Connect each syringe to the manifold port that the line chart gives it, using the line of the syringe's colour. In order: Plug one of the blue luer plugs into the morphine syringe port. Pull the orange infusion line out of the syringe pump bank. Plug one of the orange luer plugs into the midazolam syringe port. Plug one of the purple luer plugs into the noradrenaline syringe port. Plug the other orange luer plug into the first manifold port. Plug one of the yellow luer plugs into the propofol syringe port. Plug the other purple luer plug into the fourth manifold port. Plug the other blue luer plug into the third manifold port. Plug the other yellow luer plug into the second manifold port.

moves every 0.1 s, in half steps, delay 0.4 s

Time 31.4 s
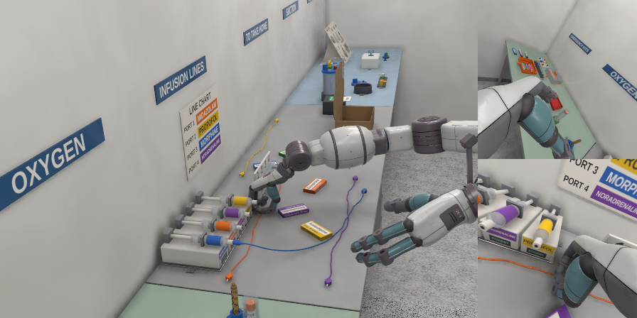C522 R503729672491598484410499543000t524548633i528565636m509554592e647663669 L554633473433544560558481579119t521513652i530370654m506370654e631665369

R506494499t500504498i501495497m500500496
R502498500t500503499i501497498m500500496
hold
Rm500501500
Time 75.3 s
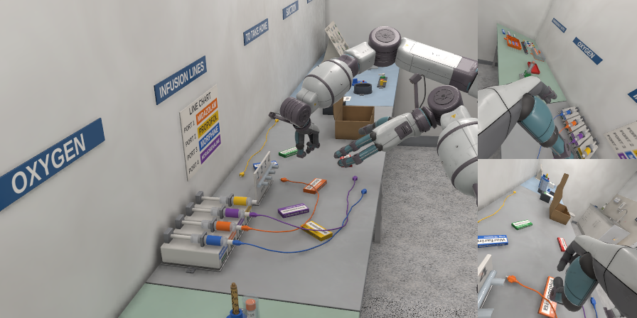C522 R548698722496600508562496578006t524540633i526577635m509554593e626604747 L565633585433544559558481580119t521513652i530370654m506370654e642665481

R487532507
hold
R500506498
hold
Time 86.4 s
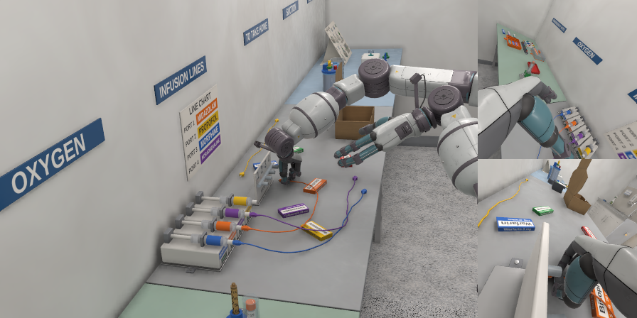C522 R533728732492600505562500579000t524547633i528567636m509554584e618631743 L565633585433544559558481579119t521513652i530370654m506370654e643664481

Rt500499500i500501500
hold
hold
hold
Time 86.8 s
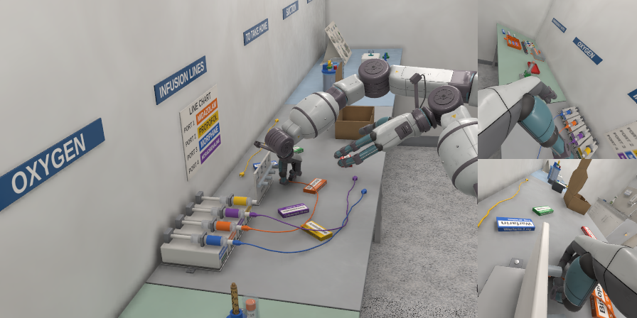C522 R533728732493600505562500579004t524541633i527576636m508554591e618631743 L565633585433544559558481579119t521513652i530370654m506370654e643664481

R500494500
R500482500
R503468497503500503500
R508460492508500508500
R514466489511500512500
R517480486509500510500
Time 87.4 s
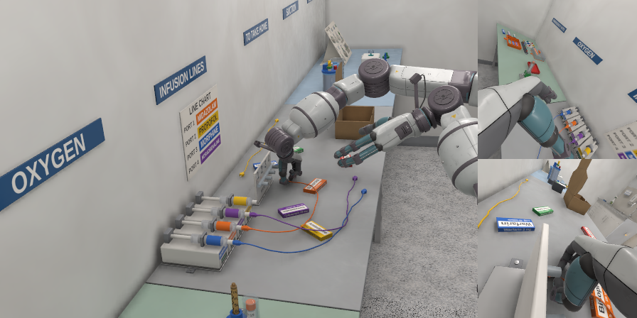C522 R533727732493600505562500579006t524540633i527577636m509554593e618631744 L565633585433544559558481579119t521513652i530370654m506370654e643664481

R516494488506500507500
hold
R502502500
hold
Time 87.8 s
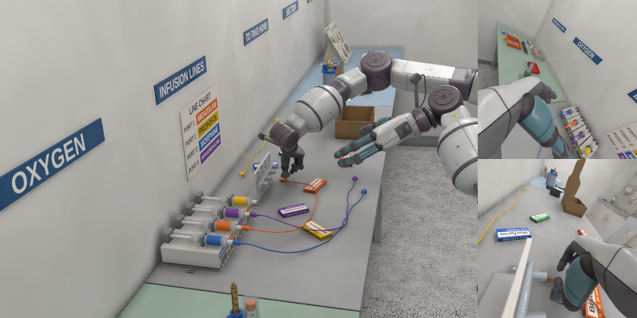C522 R534720731487599510562500579006t524540633i527577636m509554593e620625746 L565633585433544559558481579119t521513652i530370654m506370654e643664481

hold
R499502502500496500500
R497508505500492500500
R496516511500484500500
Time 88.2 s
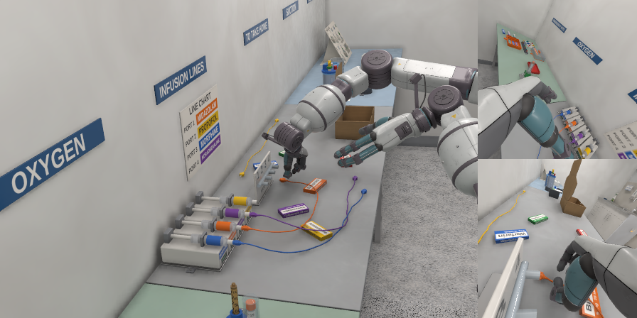C522 R536719729483598513561500579006t524540633i527577636m509554593e621624747 L565633585433544559558481579119t521513652i530370654m506370654e643664481

R495524513500476500500
R497528513500474500500
R498526509500476500500
R497520505500484500500
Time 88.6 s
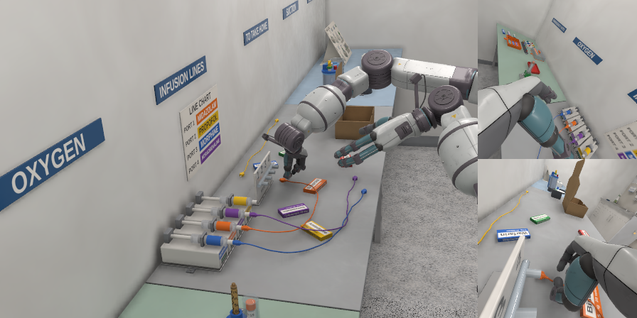C522 R536720730483598512558500582006t524540633i527577636m509554593e621624747 L565633585433544559558481579119t521513652i530370654m506370654e643664481

R499514502500492500500
R500514500e500498498
R500512500
R500508500
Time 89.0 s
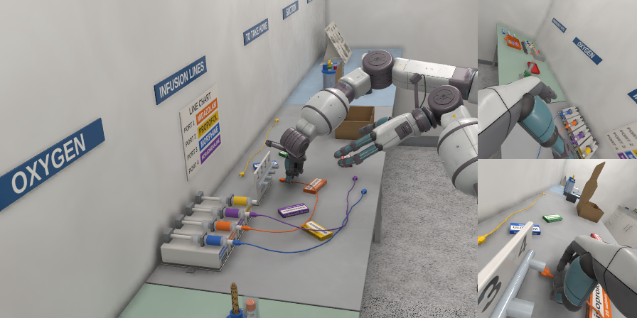C522 R535726732482598509542499591006t524540633i527577636m509554593e623625751 L565633585433544559558481579119t521513652i530370654m506370654e643664481

R500508500
hold
hold
hold
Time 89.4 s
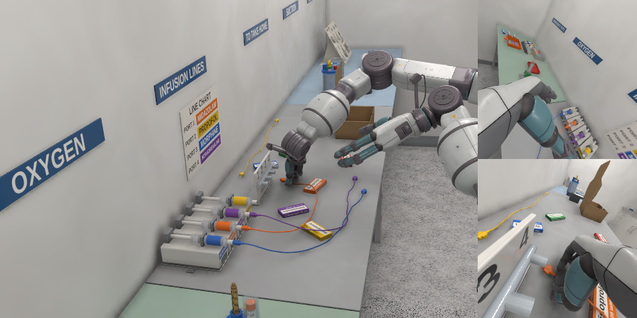C522 R535728732482598509540499592005t524540633i527577636m509554593e623625750 L565633585433544559558481579119t521513652i530370654m506370654e643665481

Rt500503501i500497500
R500506502t500505501i500495500
R500504502
Ri501495500
R500504500t500502500i501495500
Rt500502500
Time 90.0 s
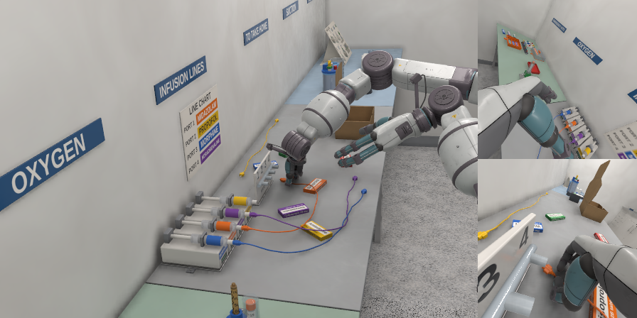C522 R535729732481598509540500591004t524540633i527576635m509554593e623625750 L565633585433544559558481579119t521513652i530370654m506370654e643665481

Rt500503500i500495500
Rt500503501i500496500
Rt500503501i501496500
Rt500504500i501495499
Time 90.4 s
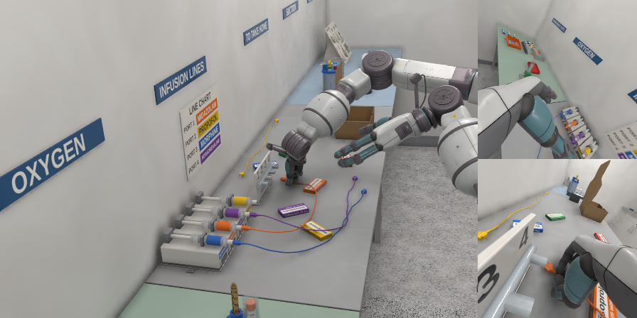C522 R535729732481598509540500591000t524545633i527571635m509554593e623625751 L565633585433544559558481579119t521513652i530370654m506370654e643665481

R500504500t500504500
Rt500501499i500498498
Rt500503498i500496497m500500497
Rt500505497i501493496m500499496
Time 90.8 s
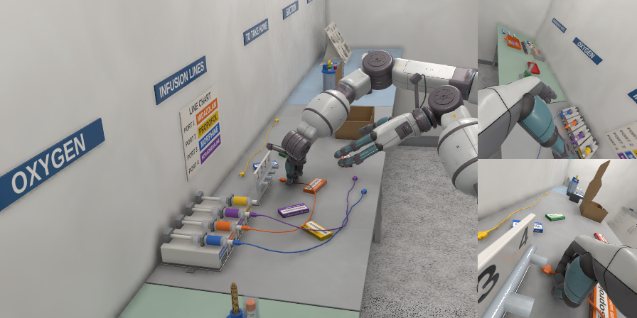C522 R535728732481598509540500591000t524548633i528566636m509554593e623625751 L565633585433544559558481579119t521513652i530370654m506370654e643664481

R500502500
Rm500500496
Rm500500496
Rm500500496
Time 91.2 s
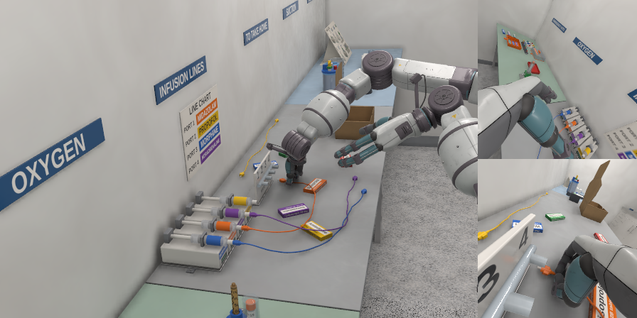C522 R535728732481598509540500591000t524548633i528566636m509554593e623625751 L565633585433544559558481579119t521513652i530370654m506370654e643665481

Rm500500496
R500492500m500500496
R500476500m500500496
R500466500493498506500i501495497m500500496
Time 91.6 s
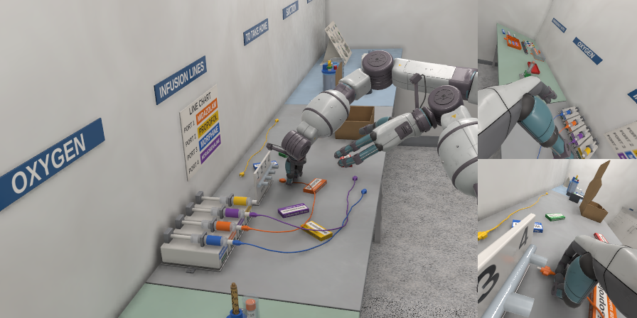C522 R535728732482598509540500591000t525548633i528565636m509554587e623625751 L565633585433544559558481579119t521513652i530370654m506370654e643665481

R502468501480496513500t500503499i501496498m500501498
R506472501470496519500i501497498
R507470496462496523500m500501502
R508468482457496526500t500504498i501496497
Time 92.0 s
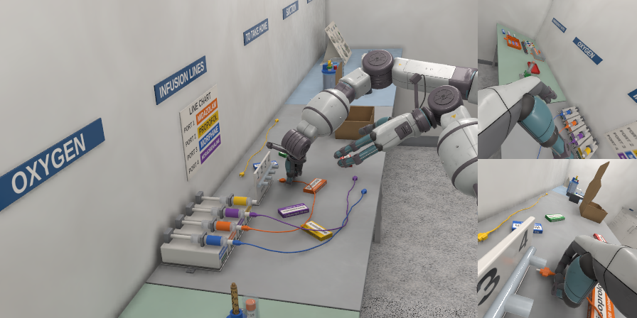C522 R535726732482598509540500591000t525548633i528565636m509554582e624624751 L565633585433544559558481579119t521513652i530370654m506370654e643665481

R508470463453498527500i501495497m500501501
R508472439456504524500t500505498m500501499e551508550
R510474411463508519500i501494497m500501498e524502523
R510474393469510507500i501495497m500500498
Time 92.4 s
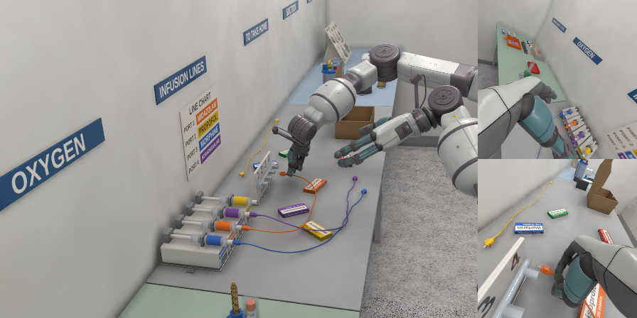C522 R535719731469594489536523590000t525548633i528565636m509555580e634621764 L565633585433544559558481579119t521513652i530370654m506370654e643664481

R509476387476510495500i501494496m500500498
R504476386480506484500t500506497
R499476389480498474500e449498450
R484482413477490472500e449506448
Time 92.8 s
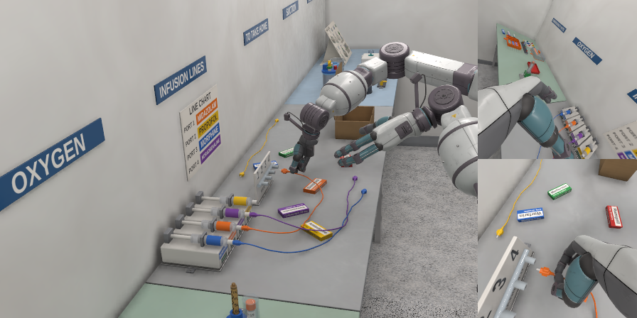C522 R536713717452580463531555578000t525548633i528565636m509556581e645622774 L565633585433544559558481579119t521513652i530370654m506370654e643664481

R464494451476486477500e457520457
R453506484482488484500
R456512506
R469510509
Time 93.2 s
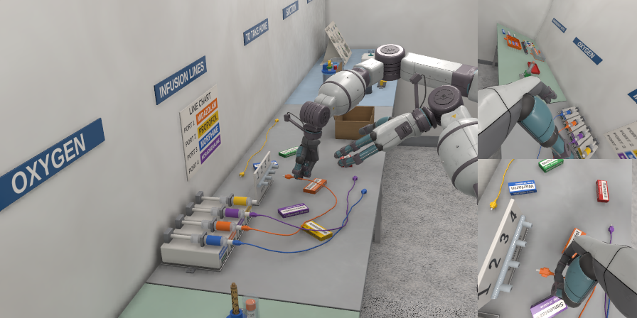C522 R538707692458577452541563566000t525548633i528565636m509556579e637623767 L565633585433544559558481580119t521513652i530370654m506370654e642665481

R487502505
Rt500505498
Rt500503499i500496498
Rt500502499i500497498m500499502
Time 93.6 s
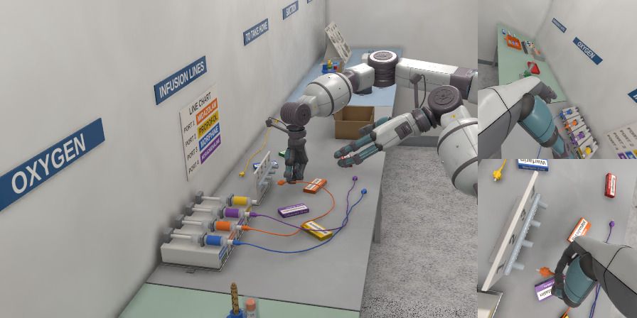C522 R530707686472575440544565562000t525548633i528565636m509556579e629627759 L565633585433544559558481580119t521513652i530370654m506370654e643664481

Rm500499503
Rm500499504
hold
R500500500m500500502
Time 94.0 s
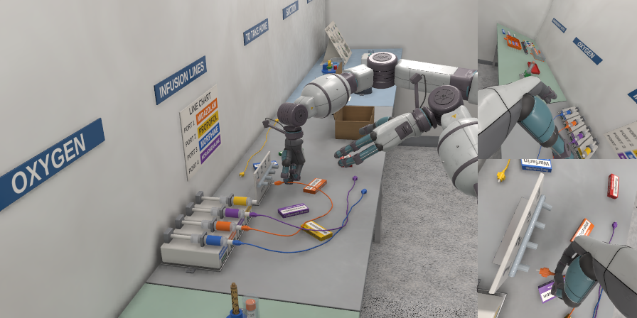C522 R528708686472575440544565562000t525548633i528565636m509556579e628627758 L565633585433544559558481580119t521513652i530370654m506370654e643664481

R495504497501504506500
R491508496502510510500
R491508496503512512500
R493504496502512510500
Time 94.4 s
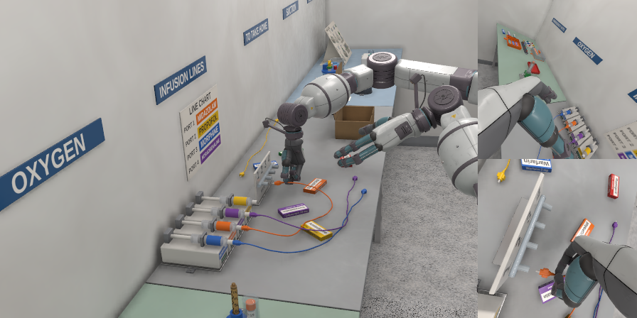C522 R528708686472575440544565562000t524548633i528565636m509555582e628627758 L565633585433544559558481579119t521513652i530370654m506370654e643664481

R493502497
R494500501500502502500
hold
R498500500
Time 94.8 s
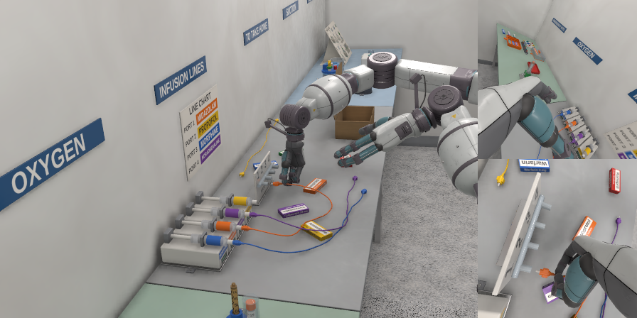C522 R526709686464574443543567560000t524548633i528565636m509555583e629627758 L565633585433544559558481579119t521513652i530370654m506370654e643664481

hold
hold
R498500500500502498500
R496500501499504494500
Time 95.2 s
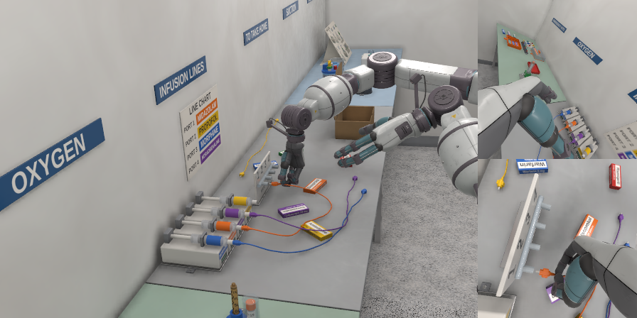C522 R525709686460573445543568559000t524548633i528565636m509555583e629627758 L565633585433544559558481579119t521513652i530370654m506370654e643664481

R494500501
R493500504
R491500504
R491500504
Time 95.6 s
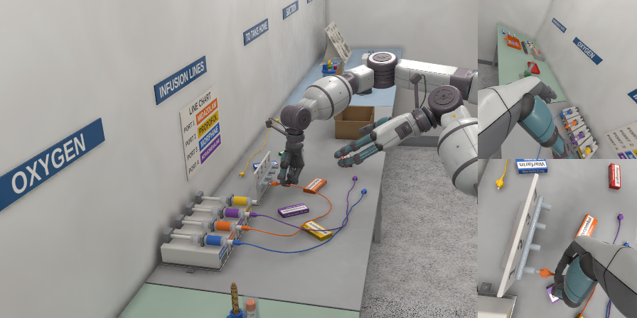C522 R525709686461574445545568559000t524548633i528565636m509555583e628627758 L565633585433544559558481579119t521513652i530370654m506370654e643664481

R489500505i501496498
R487502505t500504498
R487502505i501495497m500500498
R487502505
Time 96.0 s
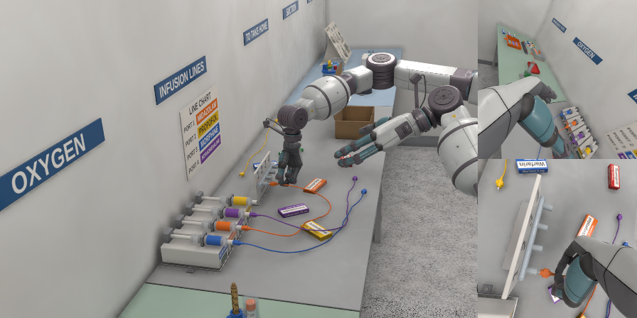C522 R523709686461574445546567558000t524548633i528566636m509555583e627628757 L565633585433544559558481579119t521513652i530370654m506370654e643664481

hold
R491502504t502504498i501494497
Rt503505498m500501499
Rm500501498
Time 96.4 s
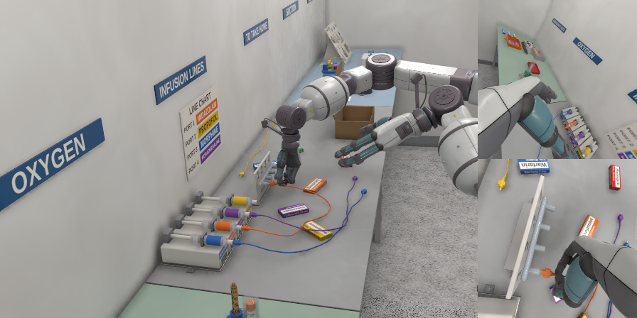C522 R522709686461574445546567558000t522548633i528566636m509555583e627628756 L566633585433544559558481579119t521513652i530370654m506370654e643664481

hold
R489504507501498504500m500500498
R487506507502498508500
R488506509502496510500
R486506509502496510500
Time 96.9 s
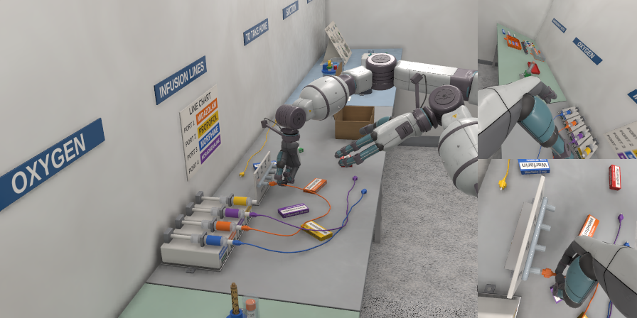C522 R522709686461574445546567558000t522548633i528566636m509556580e626628755 L566633585433544559558481579119t521513652i530370654m506370654e643664481

R484506510
R483504508501500504500
Rt504503499i501495498m500500501
Rm500500502
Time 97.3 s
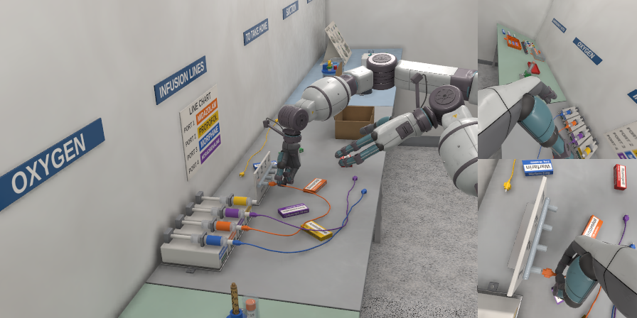C522 R521709687459573445542568560000t522549633i528566636m509556579e627628757 L566633585433544559558481579119t521513652i530370654m506370654e643664481

Rm500499504
hold
hold
R491502504492500502500
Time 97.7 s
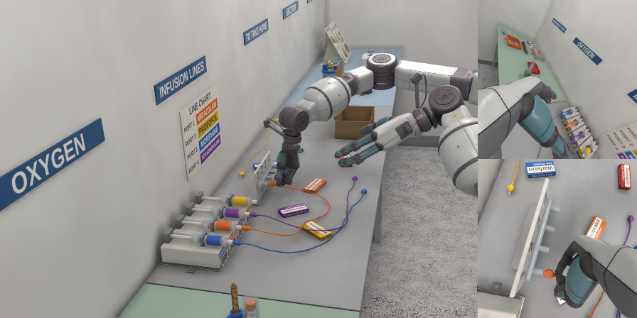C522 R520710688457572446539569561000t519548633i528565636m509555579e628629757 L566633585433544559558481579119t521513652i530370654m506370654e643664481

R487502507484500504500
R486504509479500507500e518520525
R486502509475500508500e521524528
R487502507475500508500t506505498i501495497m500500501e523526528
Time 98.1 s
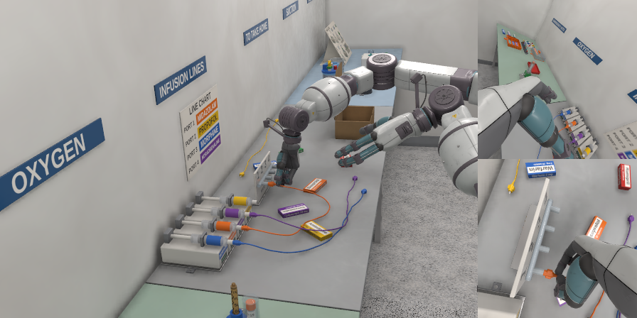C522 R520710688457572446539569561000t519548633i528565636m509555583e628629757 L566633585433544559558481579119t521513652i530370654m506370654e643664481

R489502507477500507500i501493496m500501500
R493500504485500506500t504507497m500501498
R499500502
R504500499m500500497
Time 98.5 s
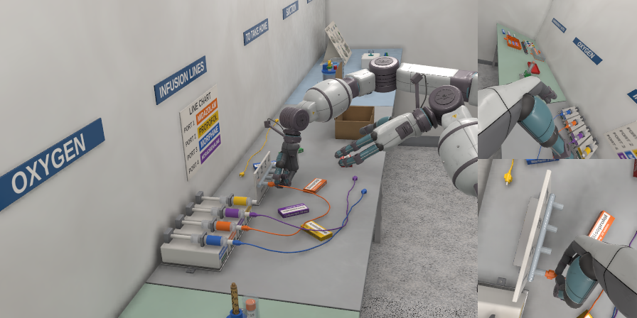C522 R519710688454560435536580548000t520547634i528566636m509555583e631633762 L566633585433544559558481579119t521513652i530370654m506370654e642665481

R507500496
R509498496m500500498
R511498495t503506497i501494497
Rt502507496
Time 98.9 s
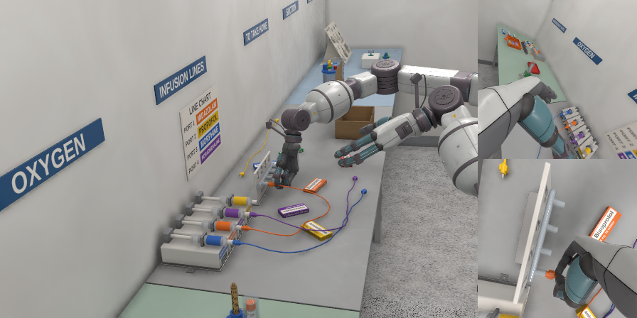C522 R519710688452553430534585541000t520547634i527566636m509556581e635636766 L566633585433544559558481579119t521513652i530370654m506370654e643664481

R506500499t501508495i501494496
Rt501508495
Rt501506497i501496498
Ri501496498
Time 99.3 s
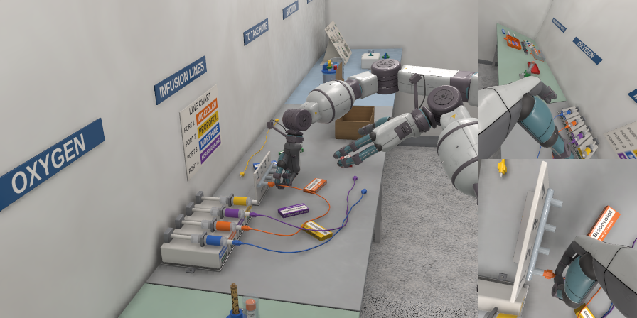C522 R520710687452553430533585541000t524546635i528565636m509555579e636636767 L565633585433544559558481579119t521513652i530370654m506370654e643664481

Rt501503497i500500498m500500503
Rt501498498i499507499m500498508
Rt500494499i498512500m500499509
Rt500493500i498512501m500500508
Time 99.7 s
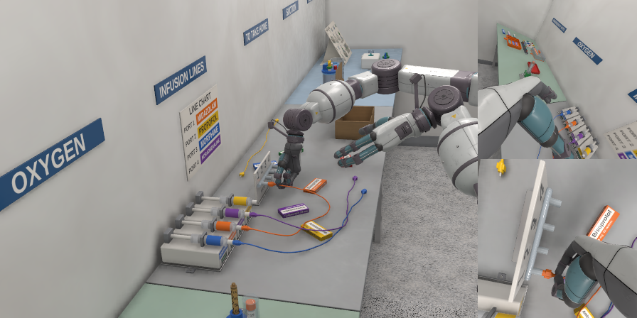C522 R520710687452553430533585541000t524546635i528564635m509555579e636636767 L565633585433544559558481579119t521513652i530370654m506370654e643664481

Ri499507501m499501507
hold
hold
Rm500500501
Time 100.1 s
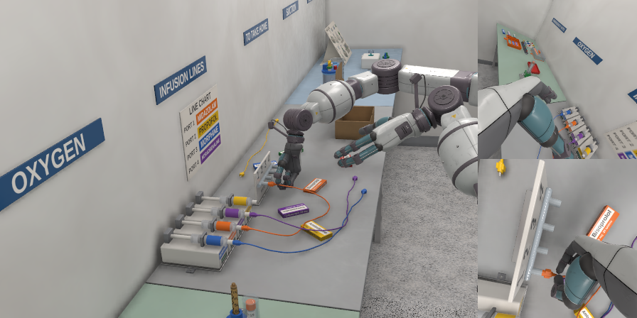C522 R521710687452553430533585541000t524543633i527573635m509554587e636636767 L565633585433544559558481579119t521513652i530370654m506370654e643664481

hold
R502498501
R510492508
R520486516
R531478526504498501500
R537470535511494502500
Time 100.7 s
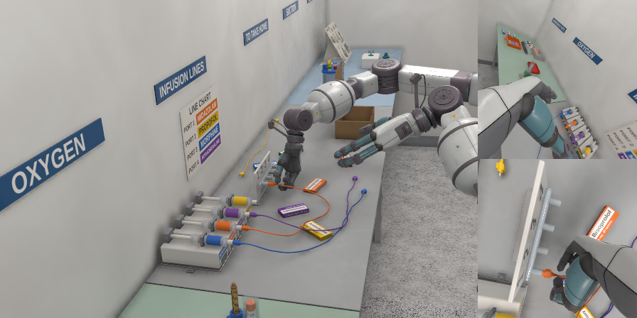C522 R521710687452553430533585541006t524539633i526577635m508555593e636636767 L565633585433544559558481579119t521513652i530370654m506370654e643664481

R532462550524488505500
R519458563537480510500
R509458574540478515500e527452518
R502458578539476520500e532456521
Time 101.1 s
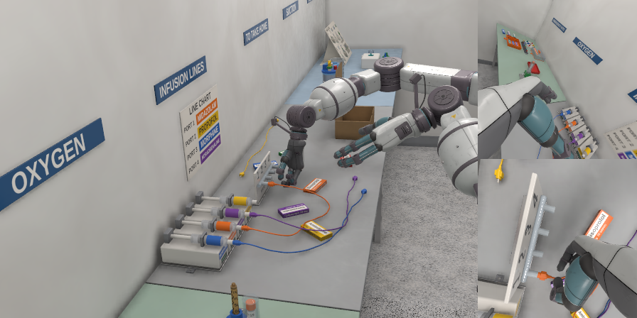C522 R524707691452554430533584542006t524539633i526577635m508554593e640634771 L565633585433544559558481579119t521513652i530370654m506370654e643664481

R501458584538474522500e544468529
R498454587535474525500e548476532
R495468592533472525500e551488533
R484470592531468526500
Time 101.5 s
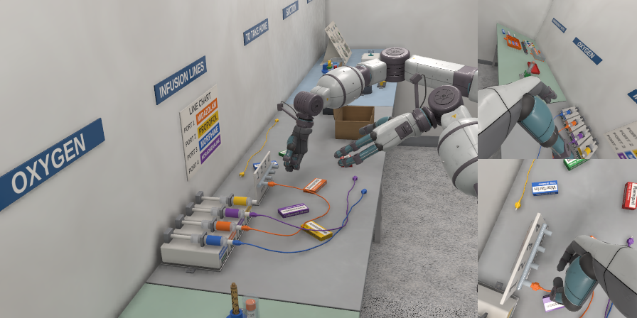C522 R529700702456564437522576561006t524539633i526577635m508554593e646626776 L565633585433544559558481579119t521513652i530370654m506370654e643665481

R474482590529466526500
R463494589526466525500
R452510583526464523500
R442524577525462521500e499522504
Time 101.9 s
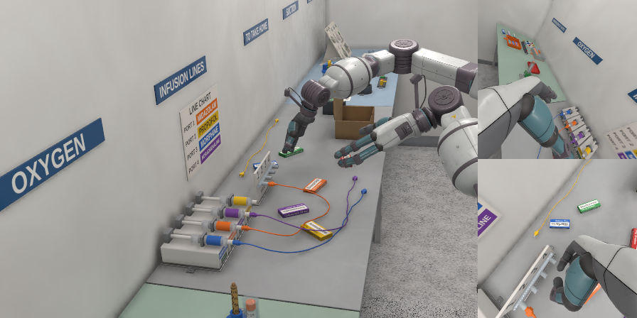C522 R529690724455572448493555583006t524539633i526577635m508554593e656621783 L565633585433544559558481579119t521513652i530370654m506370654e642665481

R433534565525462519500e482520492
R431540555526462516500e470522484
R431546549527460512500e458528477
R433542546527460508500e452524470
